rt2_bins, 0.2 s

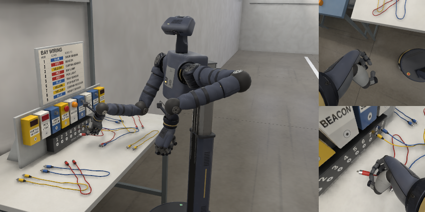R 586 -157 60, 55 13 -83, -31 -89 -34, 0, tips 17 35 106, 19 54 108, 6 44 67, -10 42 60, -21 40 54. L 310 492 209, -50 -21 -84, -84 -12 52, 11, tips 17 -29 107, 18 -65 107, 7 -44 74, -10 -41 66, -21 -39 59. Base. Camera 797 1678 803, -33 -90 -29, -94 34 2

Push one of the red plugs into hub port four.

0 135 129 129 137 126 94 255 128 128 128 128 128 128 128 128 128 128 128 128 128 128 128 128 128 128 128 128 128 227 128 128 128 128 128 128 128 128 128 128 128 128 128 128 128 128 128 128
